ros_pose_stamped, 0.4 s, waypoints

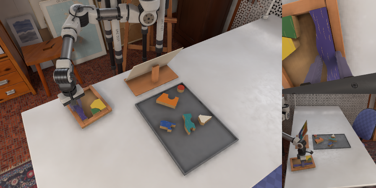R 509 -505 38, 0 0 -100, 30 -96 0, 30. Base. Camera 1191 -417 852, -60 24 -77, 38 93 -1
pose: {position: {x: 0.5086, y: -0.5054, z: 0.0382}, orientation: {x: -0.989, y: -0.150, z: 0.000, w: 0.001}}
gripper: {position: 0.0297}
base: {forward: 0.0000, left: 0.0000, turn_left: 0.000}

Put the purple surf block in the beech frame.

pose: {position: {x: 0.5087, y: -0.5054, z: 0.0373}, orientation: {x: -0.989, y: -0.149, z: -0.001, w: 0.001}}
gripper: {position: 0.0447}
base: {forward: 0.0000, left: -0.0001, turn_left: 0.000}
